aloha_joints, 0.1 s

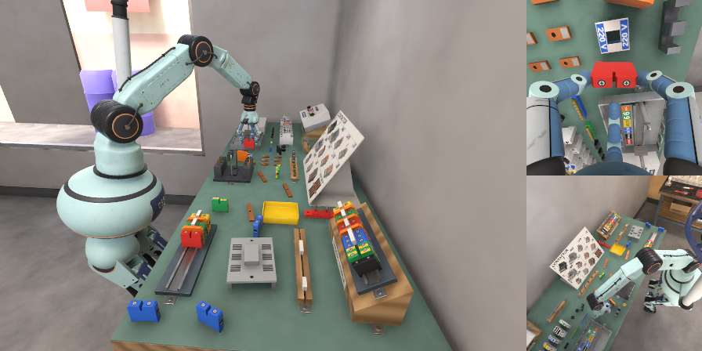R joints -45 45 74 -6 55 -85, 417 437 912, 0 1 -100, -68 73 1, 54, tips 0 -39 147, 32 20 147, -25 14 145. Torso joints 272. Base. Camera 369 -856 1328, 8 90 -44, 100 -8 1
[-0.787, 0.780, 1.288, -0.112, 0.968, -1.480, 0.38, 0.000, -0.039, 0.147, 0.032, 0.020, 0.147, -0.025, 0.014, 0.145, 0.272, 0.000, 0.000, 0.000]

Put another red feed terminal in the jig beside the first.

[-0.765, 0.644, 1.404, -0.108, 0.987, -1.389, 0.27, 0.000, -0.027, 0.144, 0.019, 0.008, 0.142, -0.019, 0.010, 0.143, 0.272, 0.000, 0.000, 0.000]
